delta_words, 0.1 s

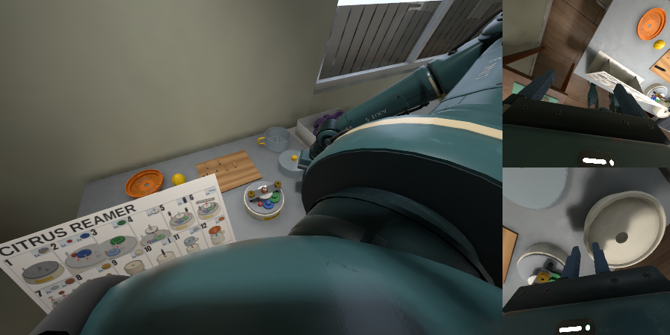R 209 484 369, -1 100 -1, 96 1 -29, 24. L -552 129 65, 0 100 0, 74 0 67, 110. Base. Head -42 48. Camera 1381, 0 74 67, 100 0 0

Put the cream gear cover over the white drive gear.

R left 1 down 2 near 1 L right 0 B500500500
